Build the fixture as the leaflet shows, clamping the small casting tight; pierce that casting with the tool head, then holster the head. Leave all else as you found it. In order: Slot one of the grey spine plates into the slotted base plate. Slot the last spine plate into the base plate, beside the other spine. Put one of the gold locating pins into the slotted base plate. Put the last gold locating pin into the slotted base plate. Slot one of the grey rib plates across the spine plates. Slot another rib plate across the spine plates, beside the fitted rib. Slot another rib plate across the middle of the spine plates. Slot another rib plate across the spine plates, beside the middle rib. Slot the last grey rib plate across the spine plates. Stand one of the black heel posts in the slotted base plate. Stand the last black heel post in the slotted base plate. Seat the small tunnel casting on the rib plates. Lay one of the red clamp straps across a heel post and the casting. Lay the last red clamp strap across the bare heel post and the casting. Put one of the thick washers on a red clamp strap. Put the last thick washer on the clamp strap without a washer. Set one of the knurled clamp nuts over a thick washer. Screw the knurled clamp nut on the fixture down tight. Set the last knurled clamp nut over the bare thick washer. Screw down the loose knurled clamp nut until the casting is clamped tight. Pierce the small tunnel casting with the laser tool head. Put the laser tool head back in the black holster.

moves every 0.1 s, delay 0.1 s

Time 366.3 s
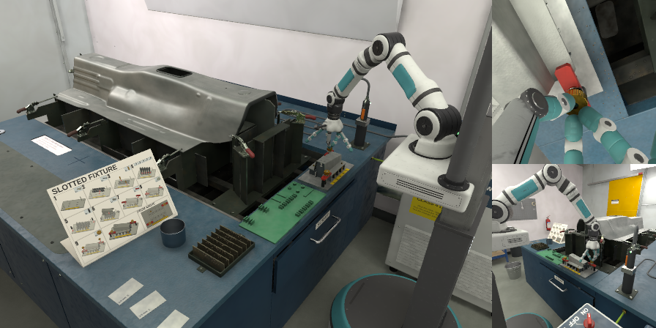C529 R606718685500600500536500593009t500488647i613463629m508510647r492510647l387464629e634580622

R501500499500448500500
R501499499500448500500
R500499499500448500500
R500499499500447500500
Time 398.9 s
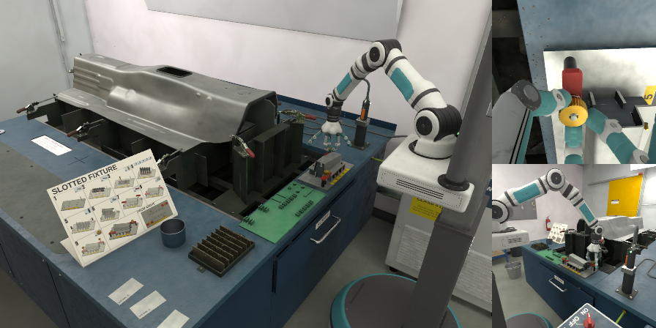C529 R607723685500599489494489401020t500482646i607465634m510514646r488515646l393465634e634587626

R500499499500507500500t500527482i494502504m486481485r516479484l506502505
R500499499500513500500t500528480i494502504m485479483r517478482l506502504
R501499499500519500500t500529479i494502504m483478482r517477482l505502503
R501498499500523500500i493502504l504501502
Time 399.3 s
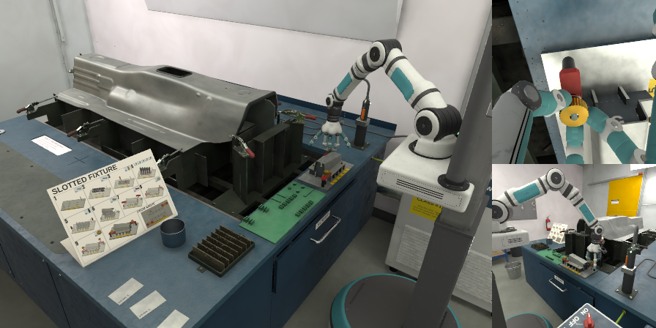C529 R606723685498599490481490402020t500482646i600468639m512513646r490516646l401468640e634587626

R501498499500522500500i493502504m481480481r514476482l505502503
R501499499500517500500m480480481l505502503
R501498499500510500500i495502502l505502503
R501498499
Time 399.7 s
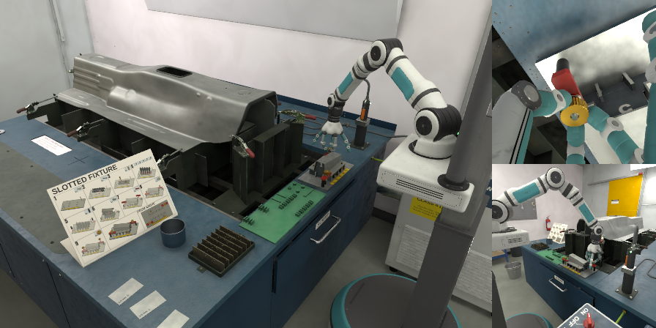C529 R606723685496599491453490412020t500482646i592470644m513513646r491516646l407470644e635586626

hold
hold
Rm479481481r513475482l501500500
R501498499500501500500
R501498499500506500500
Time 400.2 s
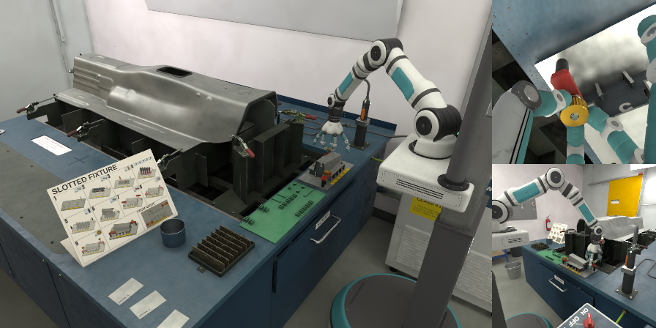C529 R606723685496599491453490412020t500483646i589471645m512513646r491516646l409471644e635586626

R501499499500513500500l502500501
R501498499500519500500
R501498499500523500500
R501499499500525500500
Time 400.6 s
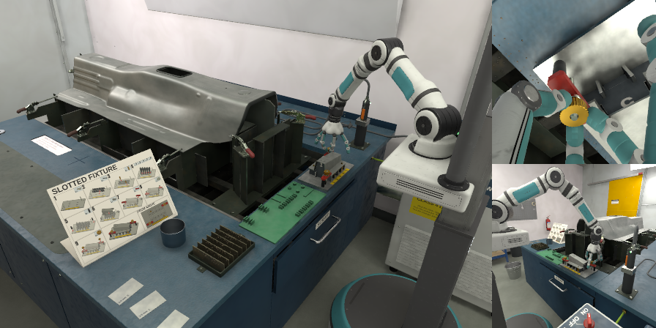C529 R606723685494599492435490424020t500483646i589471645m512513646r490515646l411471645e636586626

R501498499500525500500
R501498499500525500500
R501498499501524500500t501528480m479481481
R501498499500521500500
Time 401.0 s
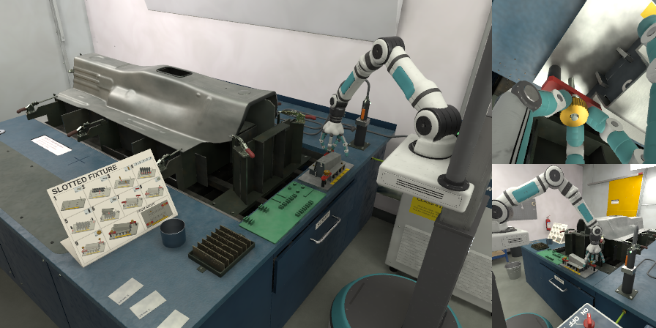C529 R606723685492599494414490449020t500483646i589471645m512513646r491516646l411471645e637585626

R501498499500516500500
R501498499500509500500t501528480m477481480r512474482
hold
hold
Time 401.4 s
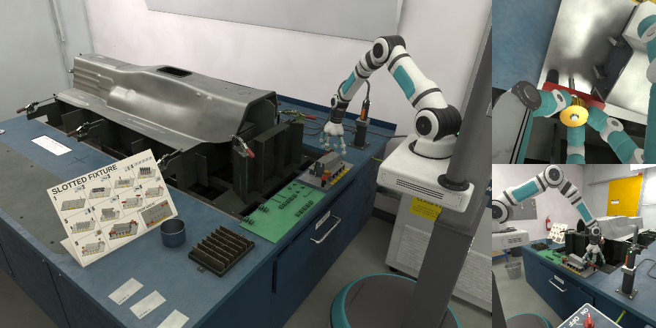C529 R607723685491600497405490471020t500483645i589471645m512513646r491516646l411471645e637584625

R501498499500501501500
hold
Rt501515491m488489491r506486492
Rt500499500m500499500r500499500
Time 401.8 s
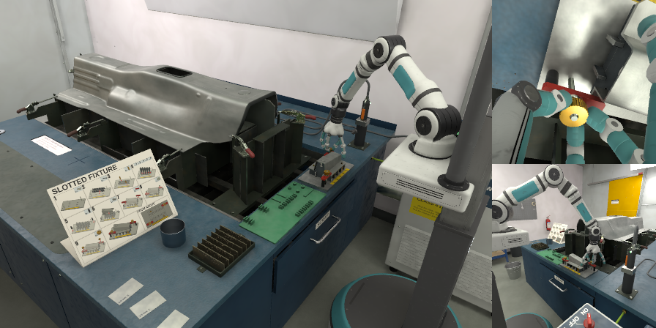C529 R607723685490599497405489471020t500483645i589471645m512513646r490516647l411471645e637584625

Rm500501500r499500500
Rm500501500
Rt500500499r500500499
Rt500499499i502499499m500501499r499500499l498500499
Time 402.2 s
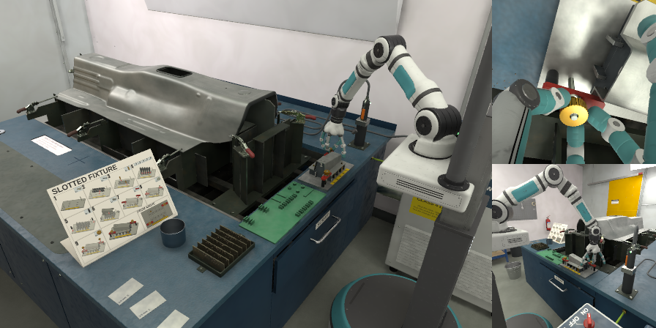C529 R607723685490599497405489471025t500480646i589471645m514515647r489518647l411471645e637583625

Rt500495500i503499499m502505499r497503499l497499499
Rt500493500i513496493m503507499r496504499l487496493
Rt500495501i516495490m502505500r496503500l487496492
Rt500498501i515495490l489497493
R500499499500497500500i511496492m499501501l492498494
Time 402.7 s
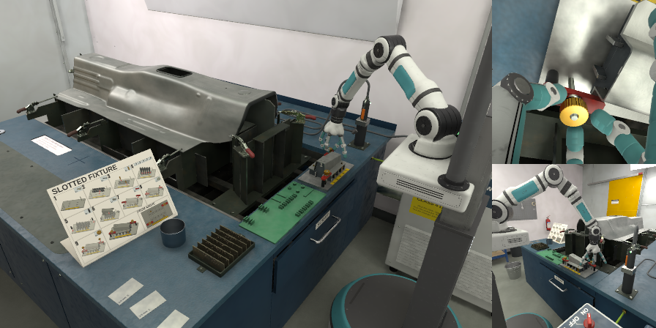C529 R607723685490599497405489471035t500474646i600468639m516520646r486521646l400467640e637583625

R500500499500492500500i507498494l492497493
R500500500500484500500i504499496
R500499500500475500500l494498495
R500499500500469500500
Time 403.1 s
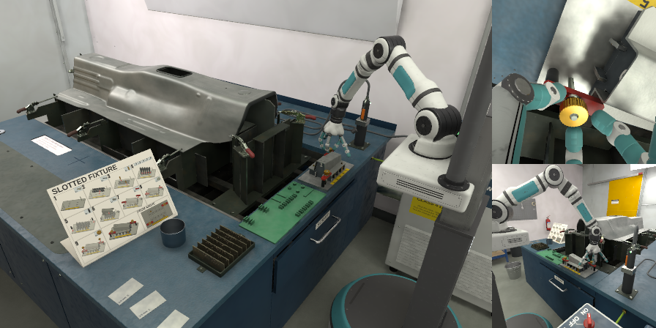C529 R607723685490599495409489460036t500474647i611464631m515521647r484521646l391465633e637584625

R500499499500466500500
R501499499500464500500
R500499500501464500500
R501499499500465500500m502499500
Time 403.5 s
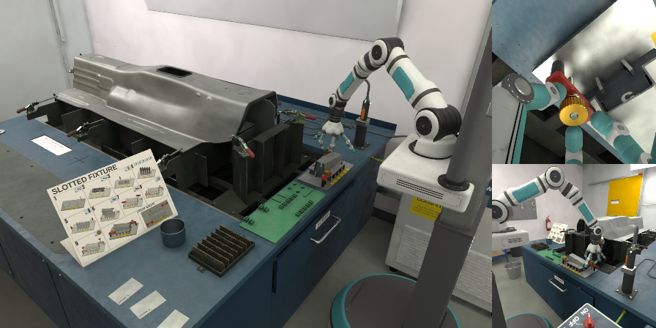C529 R606723685494599491440489421036t500474647i612464629m513522647r484521646l387463629e636586626

R501499498500466500500
R501500499500471500500m506500501
R500501499500480500500m505502501
R500500499500489500500m501501500
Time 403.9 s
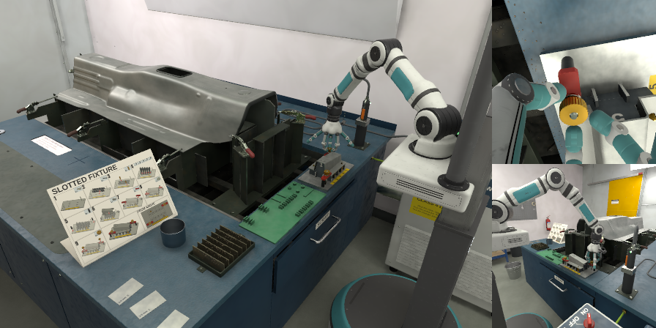C529 R607723685499599489488489401036t500474647i612464629m515520646r484521646l387463629e634588626

hold
Rt500503500m497498500r502498500
R500498500501500500500t500505500m497497500r503496500
Rt500505500m497497500
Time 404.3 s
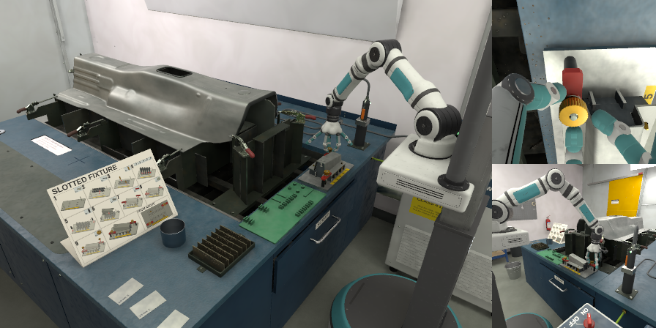C529 R606723685500599489494489401035t500475647i612464629m516521646r485521646l387463629e634588626

R500499499500500500500t500505500m497496500r503496500
Rt500505500m497496500r503496500
R501499499t500500499m497496500r503496500
Rt500506497m497496498r503496498
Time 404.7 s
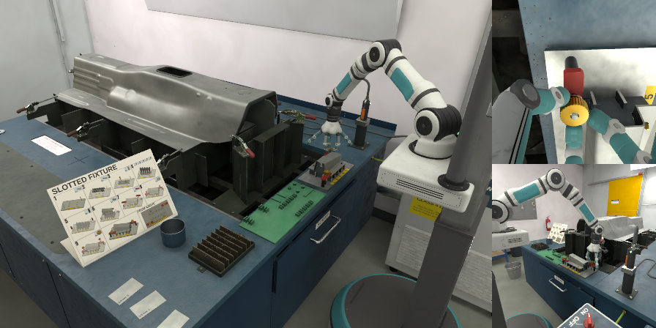C529 R606723685500599489494489401025t500480647i612464629m512517647r488517647l387463629e634588626

Rt500518489i497501503m491488491r509487491l503501502
Rt500529481i495501504m486480484r514480484l506502505
Rt500531478i494502505m485478482r516478482l506502505
Ri494502505l506502505
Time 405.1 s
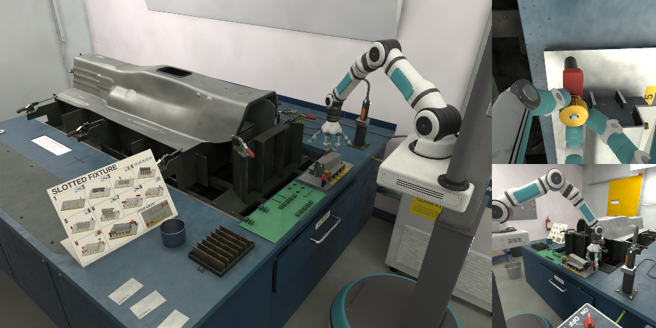C529 R606723685500599489494489401021t500482646i609465632m510515646r489515646l391465633e634588626

Ri494502505m486478483l506502505
R500498499500504500500t500529479i494502504r515477482l506502504
R500498499500510500500i494502504l506502504
R501498499500516500500i494502504l506502504
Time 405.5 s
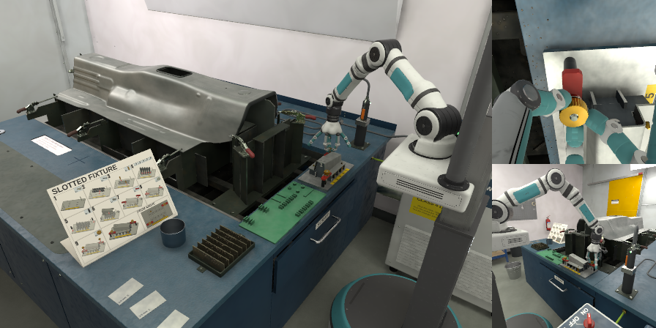C529 R607723685499599490490490401021t500482645i602467638m510515646r490516646l399467638e634588626

R501498499500522500500i493502504r513476482l507502504
R501498499500523500500t500524485i493502504m487483487r510479486l507502504
R501498499500520500500t500520488i493502504m488487490r506480488l507502504
R501498499500513500500t500523486i494502503m485486488r506477486l506502503
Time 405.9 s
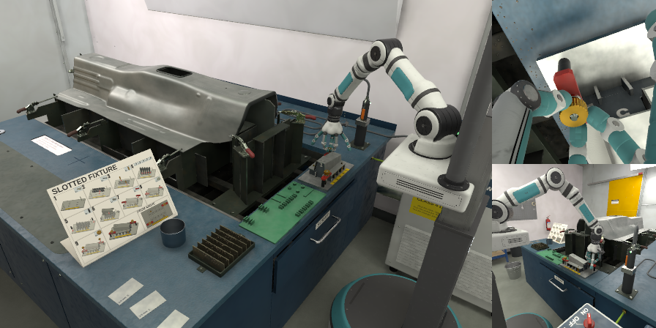C529 R606723685496599490460490409020t500483645i594469642m513512645r493518646l406469643e635587626

R501498499500506500500t500525483m482485485r507474483
Rt500528480m480483483r509472481
Rm479484483
Rm479484484r508472481
Rt501527481r508471481
hold
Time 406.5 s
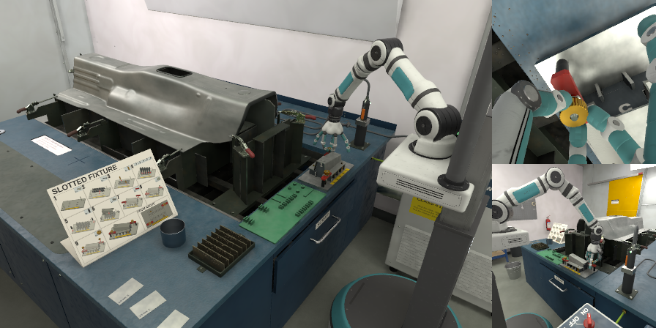C529 R607723685496599491453490412020t500483645i589471645m513512645r492517646l411471645e635586626

hold
Rt501527481m478485484r508471480
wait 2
R500497499500507500500
R500498499500514500500
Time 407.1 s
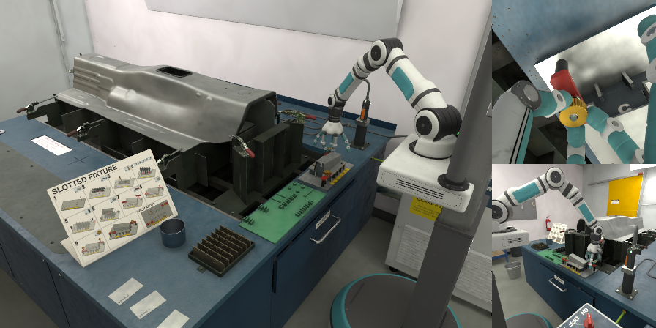C529 R607723685496599491453490412020t500483645i589471645m512512645r491517646l411471645e636586626

R501498499500520501500t501527481m477485483
R501498499500523501500
R501498499500525500500t501527481m477486483r513475481
R500498499500526500500t501527481m476487483r513474480
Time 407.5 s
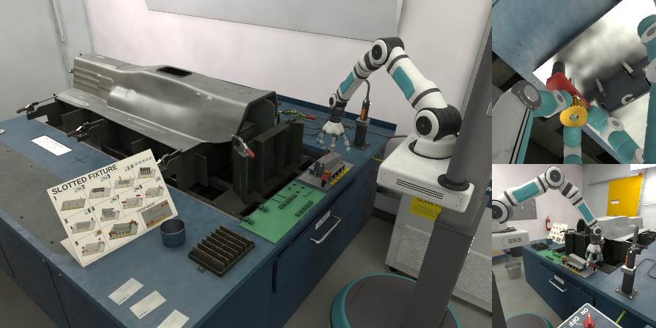C529 R607723685493599493429490430020t500483645i589471645m514512645r489515646l411471645e636585626

R500498498500526500500t501527482m474488483
R500498498500525500500t502526482
R500498498499522500500t502526482m473489483
R500498499500517500500t502526482
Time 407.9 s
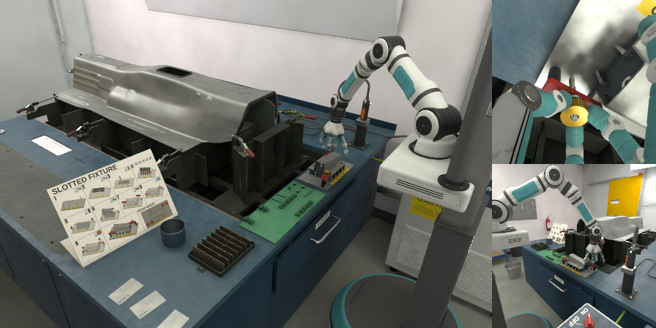C529 R607723685491600496411490456020t500483645i589471645m514511645r489515646l411471645e637584625

R500498499500510500500t502526482r512472479
Rt502526482m472489483
Rt502526482
Rt502526482m471490482r512472478
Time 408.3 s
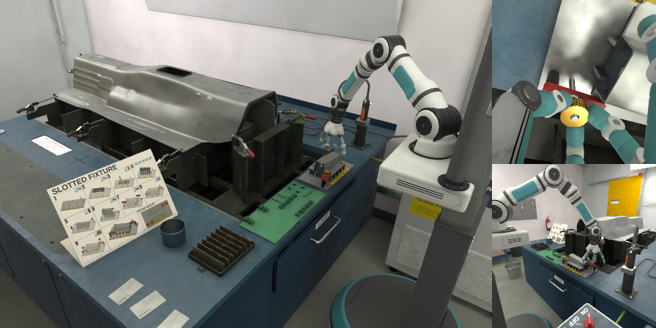C529 R607723685491600497405490470020t500483645i589471645m514511645r490516646l411471645e637584625

Rt502520488m478489487r510477485
Rt501507497m493496497r503492496
Rt500499500m500501500r499500500
Rr499500500
Rt500500499m499502500r499500500
Rt500500499r499500499
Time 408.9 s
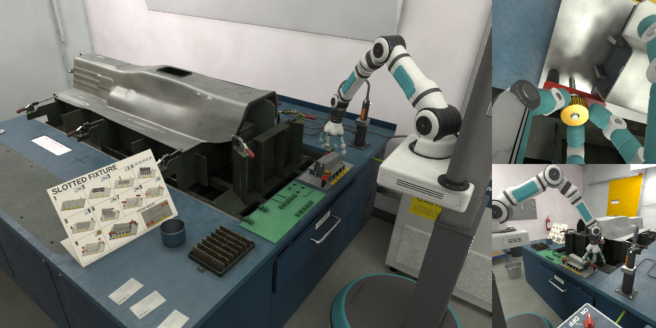C529 R607723685491600497405490471024t500481646i589471645m517512646r489517646l411471645e637583625

Rt500498499i502500499m500503499r498502499l498499499
Rt500495500i509497495m501507500r496504500l491497495
Rt500494500i513496493m500509500l485495491
Rt500496501i517494489m500506501l484495490
